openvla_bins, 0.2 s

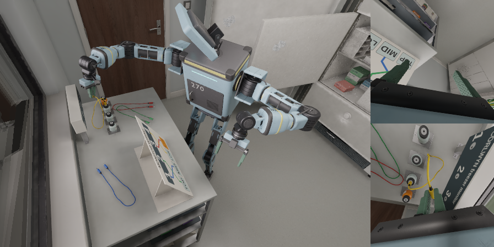R -570 -173 1269, -18 75 64, -49 49 -72, 11. L 207 164 1003, -29 86 42, 82 44 -36, 110. Base. Camera 1031, 5 -69 -73

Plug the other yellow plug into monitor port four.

112 110 142 137 82 104 0 128 128 128 128 128 128 255 128 128 128
